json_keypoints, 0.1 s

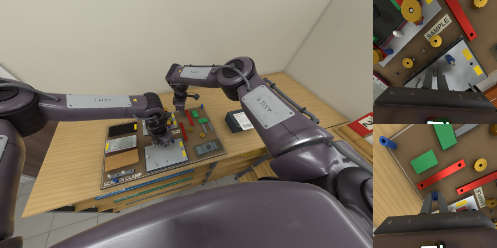R 631 -134 39, 0 0 -100, -93 38 0, 14. L 442 12 45, 0 0 -100, -70 -71 0, 13. Base. Camera 128 -21 626, 57 -16 -81, -27 -96 0
{"right": {"points": [631.3, -133.4, 159.2, 646.6, -140.2, 39.2, 615.1, -127.4, 39.3]}, "left": {"points": [442.4, 11.9, 164.7, 430.9, 0.3, 44.6, 453.9, 23.6, 44.7]}, "base": [0.0, 0.0, 0.000]}

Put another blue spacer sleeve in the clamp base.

{"right": {"points": [631.4, -133.2, 158.9, 640.2, -137.4, 38.8, 621.7, -129.9, 38.9]}, "left": {"points": [442.3, 12.2, 164.0, 426.0, -3.8, 44.0, 458.2, 28.8, 44.1]}, "base": [0.0, 0.1, 0.000]}
